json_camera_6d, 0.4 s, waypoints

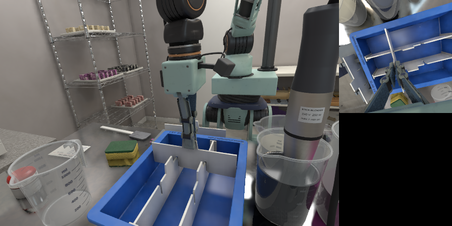R 48 62 411, 10 92 37, -41 38 -83, 3. Base. Camera 334, -9 -92 -37
{"arm": {"position": [0.048, 0.062, 0.411], "rotation": [0.908, 0.066, -0.413, -0.406, 0.376, -0.833], "gripper": 0.003}, "base": [0.000, 0.000, 0.000]}

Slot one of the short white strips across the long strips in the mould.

{"arm": {"position": [0.051, 0.087, 0.421], "rotation": [0.905, 0.071, -0.419, -0.414, 0.375, -0.830], "gripper": 0.000}, "base": [-0.001, 0.000, 0.000]}
